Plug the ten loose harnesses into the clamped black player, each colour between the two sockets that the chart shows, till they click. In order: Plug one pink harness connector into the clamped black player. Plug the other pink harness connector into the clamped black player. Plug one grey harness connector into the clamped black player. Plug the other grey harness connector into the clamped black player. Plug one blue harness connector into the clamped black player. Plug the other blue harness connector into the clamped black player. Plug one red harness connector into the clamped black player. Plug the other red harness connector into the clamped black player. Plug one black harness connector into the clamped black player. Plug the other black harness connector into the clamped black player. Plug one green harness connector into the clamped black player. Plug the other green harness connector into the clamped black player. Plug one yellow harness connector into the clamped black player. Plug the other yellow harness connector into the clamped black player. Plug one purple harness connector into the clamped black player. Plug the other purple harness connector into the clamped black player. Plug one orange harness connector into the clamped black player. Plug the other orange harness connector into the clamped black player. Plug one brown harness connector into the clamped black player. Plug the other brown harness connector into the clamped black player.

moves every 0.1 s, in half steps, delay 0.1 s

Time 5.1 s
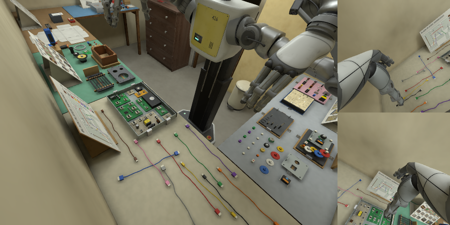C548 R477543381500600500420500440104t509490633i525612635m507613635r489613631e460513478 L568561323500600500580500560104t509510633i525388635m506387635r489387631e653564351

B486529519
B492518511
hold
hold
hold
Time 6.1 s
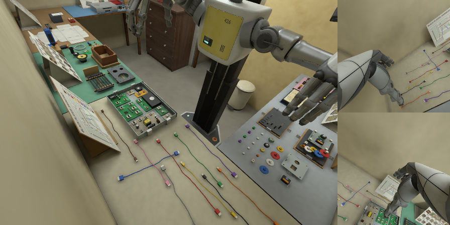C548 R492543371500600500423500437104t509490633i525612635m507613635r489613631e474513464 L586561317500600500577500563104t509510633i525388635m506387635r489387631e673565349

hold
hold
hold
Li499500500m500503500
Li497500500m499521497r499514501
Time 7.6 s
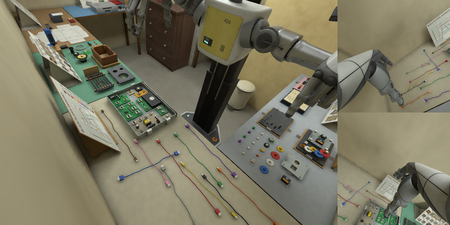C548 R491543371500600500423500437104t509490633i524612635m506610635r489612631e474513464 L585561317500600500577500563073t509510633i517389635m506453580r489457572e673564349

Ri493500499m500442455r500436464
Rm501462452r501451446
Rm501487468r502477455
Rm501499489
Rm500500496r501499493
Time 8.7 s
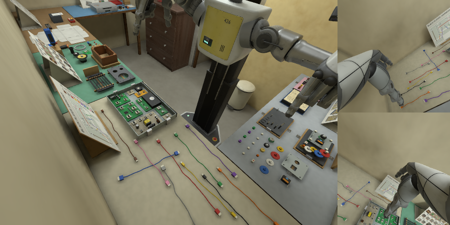C548 R491543371500600500423500437073t509490633i517612634m506547580r489544571e474513464 L585561317500600500577500563073t509510633i517389635m506453580r489457572e673564349

L487516496503496503500e493512493
L481526491506492503500e488518492
L471538487507490504500e481522488
L460550485509488505500e475530486
L450558487509488505500e468540482
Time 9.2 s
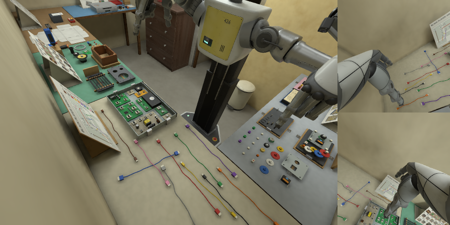C548 R491543371500600500423500437073t509490633i517612634m506547580r489544571e474514464 L580568314498600505573498568073t509510633i517389635m506453580r489457572e671567347

L440568489510488507500e465542482
L429576495509488508500e458544481
L418582501509488508500e452548481
L406588511510488507500e440548477
L396590522507490507500e431546478
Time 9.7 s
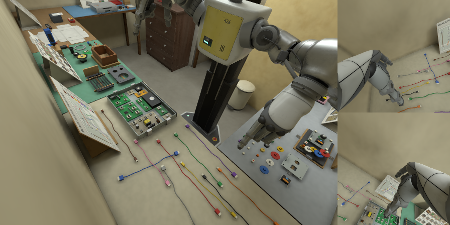C548 R492543371500600500423500437073t509490633i517612634m506547580r489544571e474513464 L558591312491598516565493576073t509510633i517389635m506453580r489457572e657580341

L387590535506494505500e425544478
L382586549505498507500e423542481
L383584563e419536482
L386580574500502506500e416530485
L391574584500506506500e413522488
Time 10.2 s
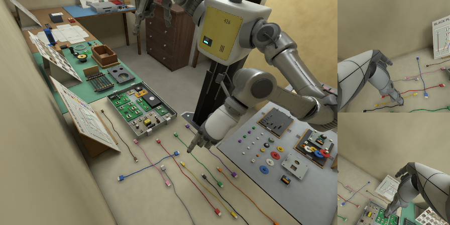C548 R491544371500600500423500437073t509490633i517612634m506547580r489544571e474513464 L531612322488597520563492577073t509510633i517389635m506453580r489457572e641587336

L398568591497508506500e416516491
L407562596497510506500e416512494
L418556596496512504500e422508496
L432550592496514504500e425502499
L444544587496514504500e435498500
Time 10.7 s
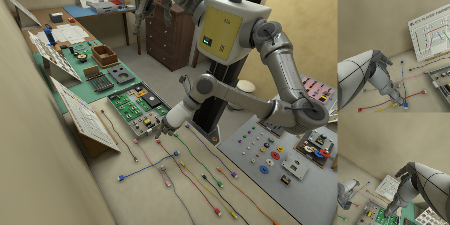C548 R491543371500600500423500437073t509490633i517612634m506547580r489544571e474513464 L506630345487597519570495572073t509510633i517389635m506453580r489457572e619591334

L455538578496512504500e442496501
L466532569496510504500e449494502
L476526556497510503500e459494503
L485518543499508501500e470496503
L491512530499506501500e479496502
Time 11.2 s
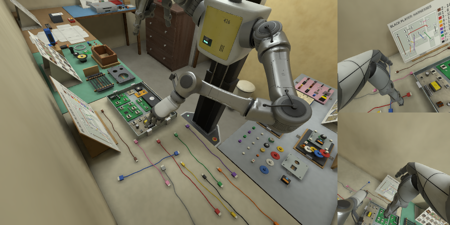C548 R491543372500600500423500437073t509490633i517612634m506547580r489544571e474513464 L496639363487598516576499564073t509510633i517389635m506453580r489457572e605589334

L495506517
hold
hold
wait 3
L502496504
L503496506
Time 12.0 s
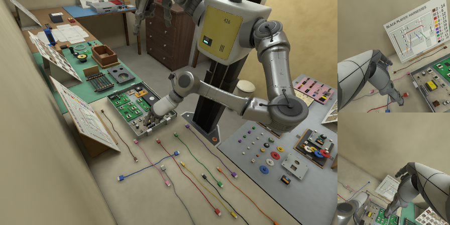C548 R491543371500600500423500437073t509490633i517612634m506547580r489544571e474513464 L495641365487598516578500563073t509510633i517389635m506453580r489457572e602589334

L502496504
hold
hold
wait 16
R504502501499500499500
R513512498497496492500
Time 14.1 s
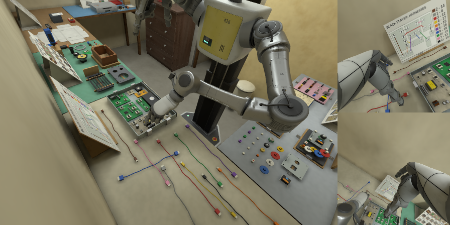C548 R491543371500600500423500437073t509490633i517612634m506547580r489544571e474513464 L495640365487598516578500563073t509510633i517389635m506453580r489457572e602589334

R525524493492494482500e486526498
R538534488487492472500e480534501
R552540485486490462500e473544503
R567542486482488451500e468556503
R580538489479490440500e461570507
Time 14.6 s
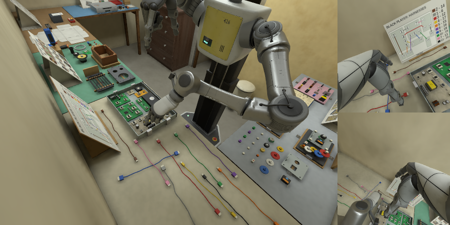C548 R502552367523597492429512431074t509490633i517612634m506547580r489544571e468522464 L495640365487598516578500563073t509510633i517389635m506453580r489457572e602589334

R592528494477492427500e458582510
R598512503478496415500e457594515
R597492513480500403500e457604520
R584468520484506390500e459610527
R562444527489510382500e462622533
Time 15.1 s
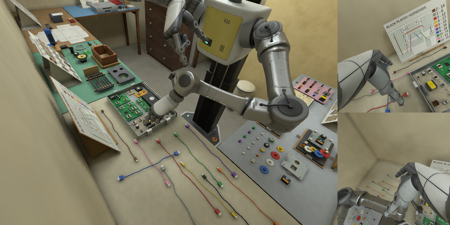C548 R527555366576562480448539424074t509490633i517612634m506547580r489544571e460539468 L495640365487598516578500563073t509510633i517389635m506453580r489457572e602589334

R531426531494516373500e465628541
R490416534500520364500e474634546
R444418535508522358500e480640558
R397432533515526354500e490644561
R360462532520528353500e501642564
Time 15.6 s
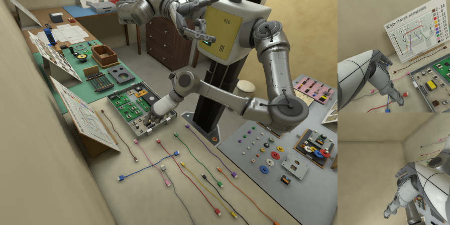C548 R531532372583458464503569428074t509490633i517612634m506547580r489544571e451568480 L495640365487598516578500563073t509510633i517389635m506453580r489457572e602589334

R333502532525528355500
R317548534527530354500
R319594541532532358500e530630577
R332636550533532363500
R358672560537534371500
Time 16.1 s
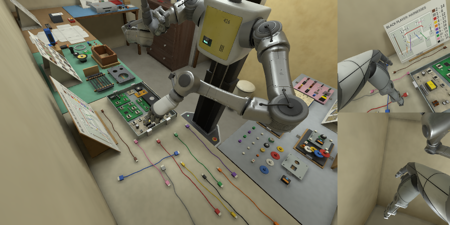C548 R483535378479426436563540434074t509490633i517612634m506547580r489544571e453599500 L495640366487598516578500563073t509510633i517389635m506453580r489457572e602589334

R389690572537536379500e545592579
R422700583539536389500e547582576
R457698591539534401500e548570571
R486688598540532409500e545558566
R507668602537530420500e542546560
